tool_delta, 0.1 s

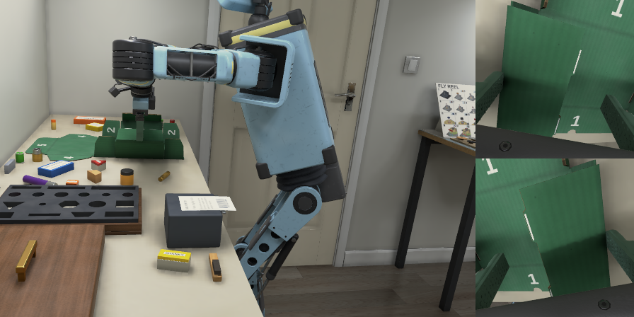R -331 337 1586, 4 97 -22, -18 23 96, 110. L -294 336 1393, -5 97 22, -19 -23 96, 110. Base. Camera 434, 2 28 96, 100 -9 0

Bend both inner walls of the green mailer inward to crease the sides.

R500498504502500500500 L500502503498500500500 B500500500
